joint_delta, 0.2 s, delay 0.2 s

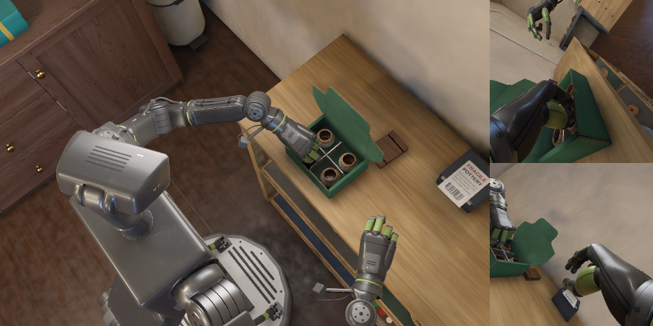R joints -28 64 11 123 147 -9 -96, 441 -271 189, 69 35 -63, 46 46 76, 16, tips 15 31 124, 23 63 125, 6 63 125, -10 40 66, -21 39 60. L joints 31 28 -43 97 72 -53 -59, 480 20 42, 34 -26 -90, -1 96 -28, 0, tips 15 -39 124, 23 -52 125, 6 -52 125, -10 -43 56, -22 -41 51. Torso joints 450. Base. Camera 129 -442 1450, 13 37 -92, 78 -61 -14

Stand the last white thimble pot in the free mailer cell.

R515513484502505513511504t500497500i500503500m500503500r500500500l500500500 L497502500499501502496501t500494498i499504499m500503499r500500500l501501501 B500500500
